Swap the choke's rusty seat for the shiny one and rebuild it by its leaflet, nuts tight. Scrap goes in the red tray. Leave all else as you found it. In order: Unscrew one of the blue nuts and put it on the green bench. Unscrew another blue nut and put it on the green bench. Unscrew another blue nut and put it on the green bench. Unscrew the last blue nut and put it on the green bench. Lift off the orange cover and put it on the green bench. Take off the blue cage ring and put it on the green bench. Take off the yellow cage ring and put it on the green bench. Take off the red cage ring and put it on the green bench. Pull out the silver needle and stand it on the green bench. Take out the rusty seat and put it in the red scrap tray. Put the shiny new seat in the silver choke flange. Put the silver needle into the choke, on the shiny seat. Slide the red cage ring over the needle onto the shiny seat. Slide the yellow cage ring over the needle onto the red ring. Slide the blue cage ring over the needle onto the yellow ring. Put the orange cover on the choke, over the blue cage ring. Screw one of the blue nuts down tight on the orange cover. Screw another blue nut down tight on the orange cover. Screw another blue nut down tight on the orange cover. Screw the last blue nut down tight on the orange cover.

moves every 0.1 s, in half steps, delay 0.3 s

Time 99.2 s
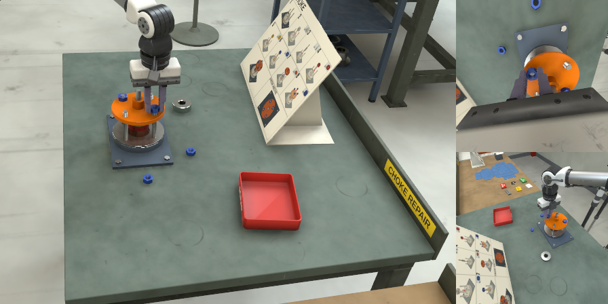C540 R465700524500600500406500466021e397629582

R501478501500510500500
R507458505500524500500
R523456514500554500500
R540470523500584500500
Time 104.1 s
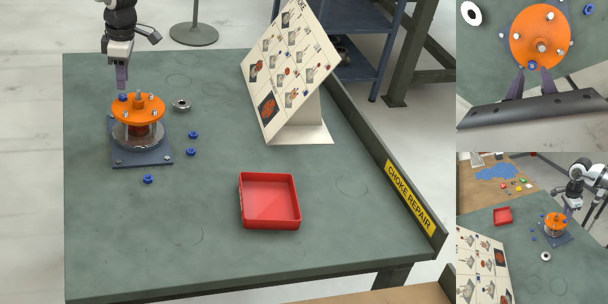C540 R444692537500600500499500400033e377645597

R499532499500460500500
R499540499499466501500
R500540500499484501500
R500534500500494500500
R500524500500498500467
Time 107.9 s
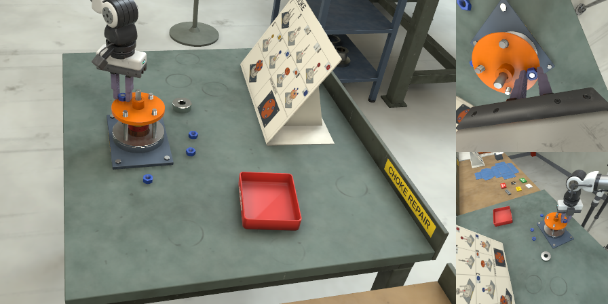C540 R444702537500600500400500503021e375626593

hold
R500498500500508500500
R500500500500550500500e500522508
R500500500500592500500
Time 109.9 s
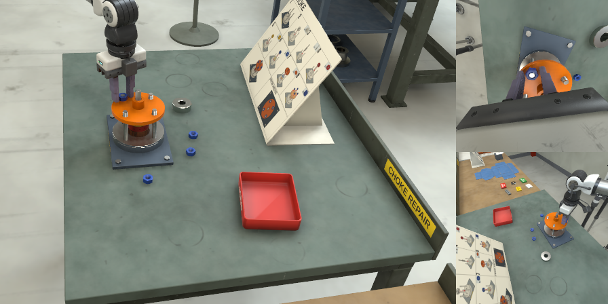C540 R444702537500600500584500555031e376644597

R500500500500620500500e506524500
R500500500500620500500
R501500499500620500500
R500502500501618499500
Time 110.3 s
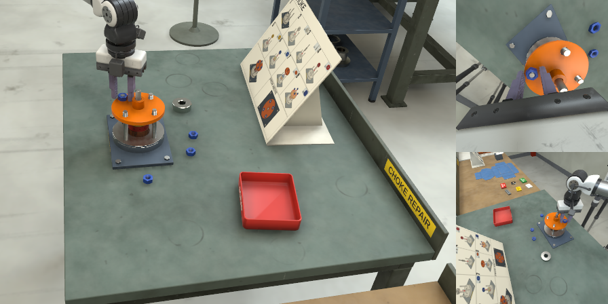C540 R444702537500600500592500461031e376649597

R500500500501618499500
R500500500500612500469
R500500500500572500500
hold
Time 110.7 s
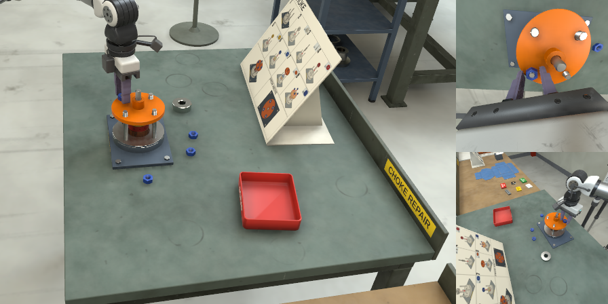C540 R444702537500600500540500408031e377651597

R500500500500504500500
hold
hold
hold
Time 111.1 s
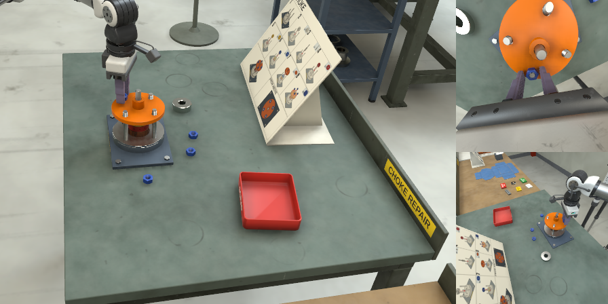C540 R444702537500600500487500401028e377652597

hold
R500500500500452500500e503500497
R500500500500402500500
R500500500500382500500
R500500500500382500500
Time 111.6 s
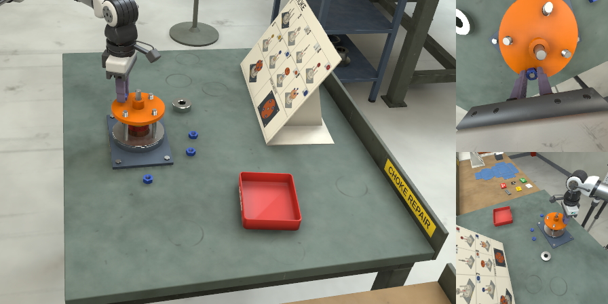C540 R444702537500600500490500400021e377652597

R500500500499380501500
R500500500499380501500
R500500500500380500500
R500500500500380500500e497486500
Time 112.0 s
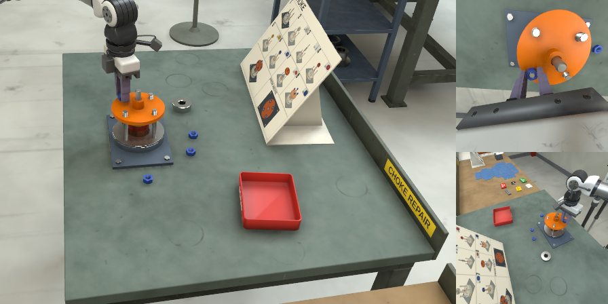C540 R444702537500600500560500420021e376650597

R500500500499380501500
R500500500499380501500
R500500500500380500500
R500500500500380500500
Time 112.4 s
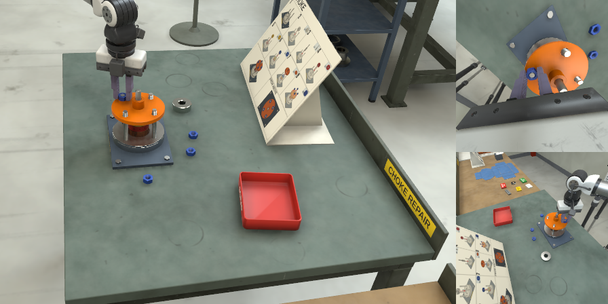C540 R444702537500600500600500506021e376646597

R501500499500380500500e500484497
R501500499500380500500
R500500500499382501500
R500500500499382501500
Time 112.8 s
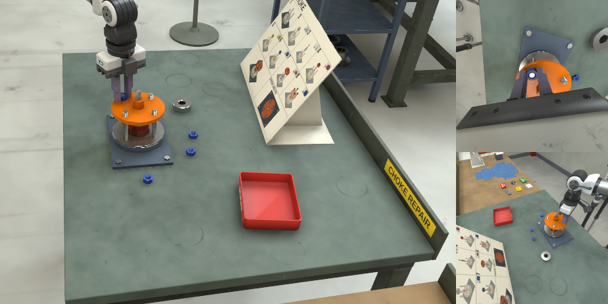C540 R444702537500600500568500573021e375642597

R500500500500380500500
R500500500500380500500
R500500500499380501500
R500500500499380501500
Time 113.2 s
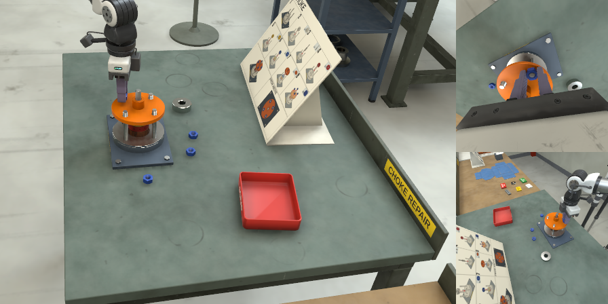C540 R444702537500600500488500599021e375638596

R500500500500380500500e499476493
R500500500500380500500
R500500500499380501500
R500500500500388500510
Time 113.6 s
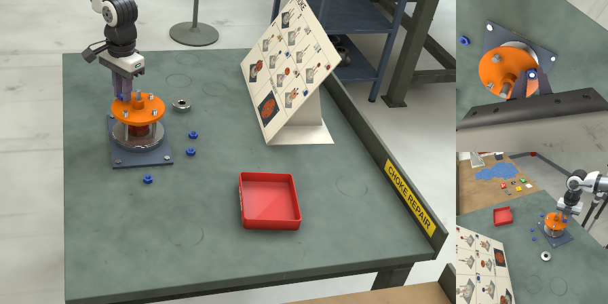C540 R444702537500600500411500545021e375630594

R500500500500430500500
R500500500500474500500
hold
hold
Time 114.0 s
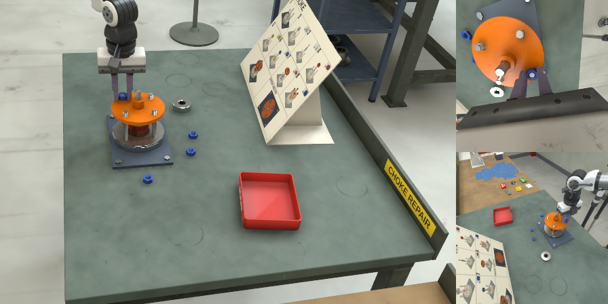C540 R444702537500600500404500472021e375625592

hold
R500500500500508500500
R500500500500548500500
R500500500500592500500
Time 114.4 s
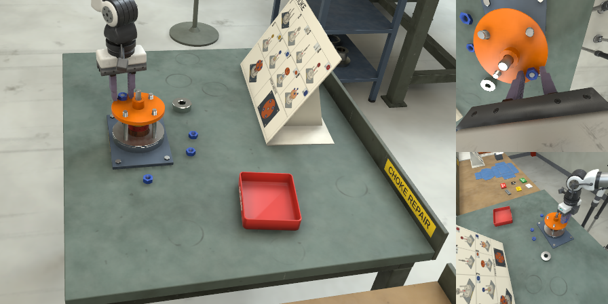C540 R444702537500600500408500461031e375624592

R501500501500614500500e504540513
R500500500500618500500
R500500500500620500500
R500500500500620500500
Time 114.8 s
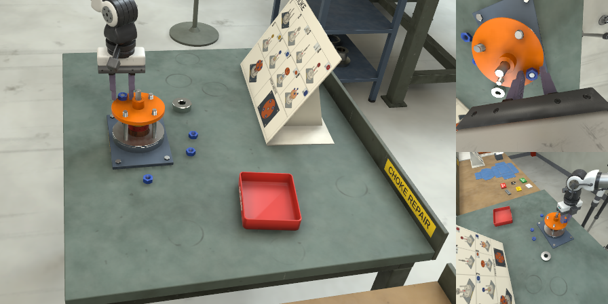C540 R444701537500600500400500494031e375627593

R500500500500620500500
R500500500501620499500
R500500500501620499500
R500502500500618500500
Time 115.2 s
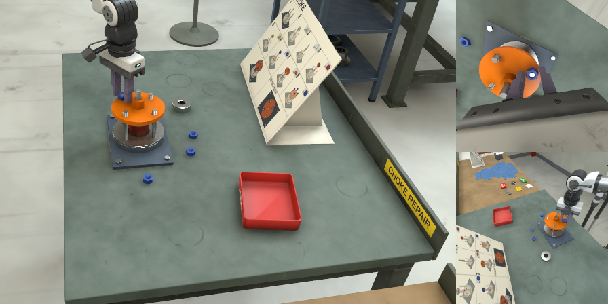C540 R444701537500600500431500572031e375634595

R500500500500618500500
R500500500500620500500e500528506
R500500500500620500500
R500500500500620500500
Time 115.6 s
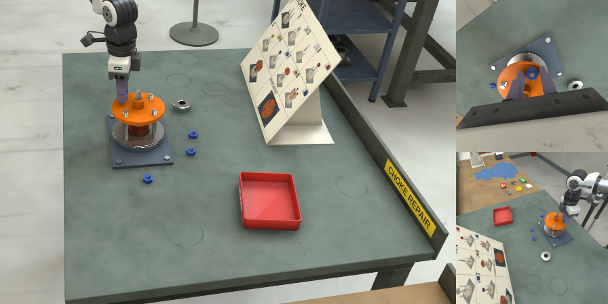C540 R444702537500600500511500599031e376639596

R500500500500620500500
R500500500500620500500
R500500500500618500500
R500500500500618500500
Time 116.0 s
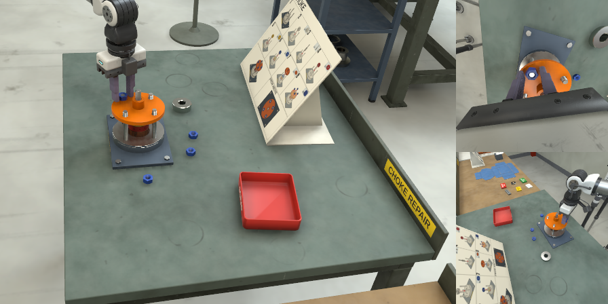C540 R444701537500600500589500546031e376645597

R500500500500620500500
R500500500500620500500
R500502500501620499500
R500502500501620499500
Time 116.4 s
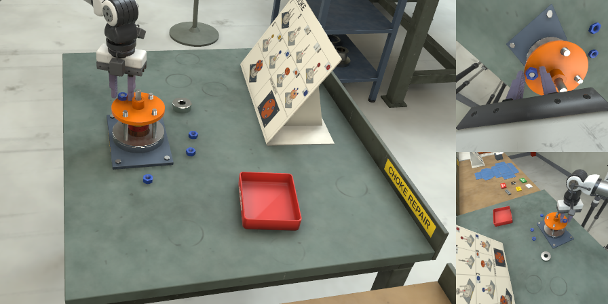C540 R444701537500600500596500472031e376647597

R500500500500620500500
R500500500500610500469e501522501
R500500500500570500500
R500500500500528500500
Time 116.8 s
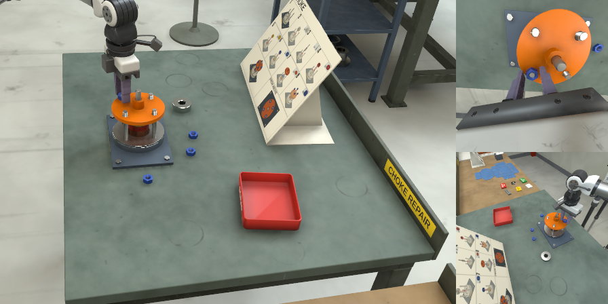C540 R444702537500600500540500408031e377651597

hold
hold
hold
hold
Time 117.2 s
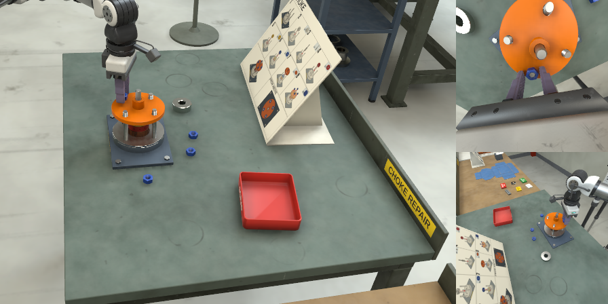C540 R444702537500600500487500401022e377653597

hold
R500500500500450500500
R500500500500402500500
R500500500500382500500
R500500500500382500500
R500500500500380500500
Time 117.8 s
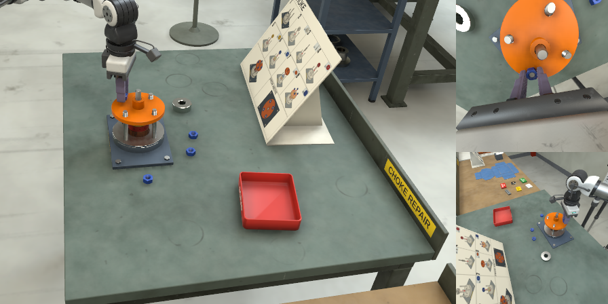C540 R444702537500600500511500401021e377652597

R500500500500380500500
R500500500499380501500
R500500500499382501500
R500500500500382500500
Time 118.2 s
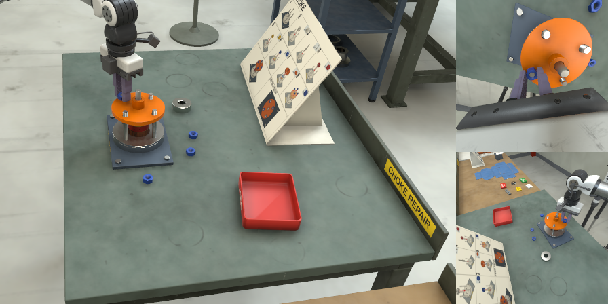C540 R444702537500600500583500444021e376648597

R500500500500380500500
R500500500500380500500e499486499
R500500500500380500500
R500500500500380500500
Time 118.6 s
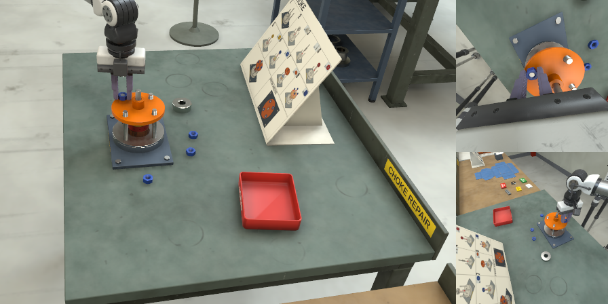C540 R444701537500600500596500527021e376644597

R500500500500380500500
R500500500500380500500
R500500500499380501500
R500500500500380500500
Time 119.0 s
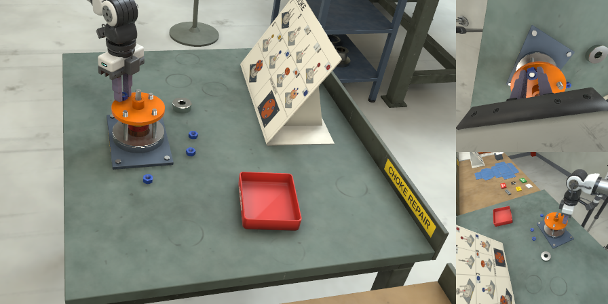C540 R444701537500600500541500591021e376640596

R500500500500382500500
R500500500500382500500
R500500500500380500500e497478494
R500500500500380500500
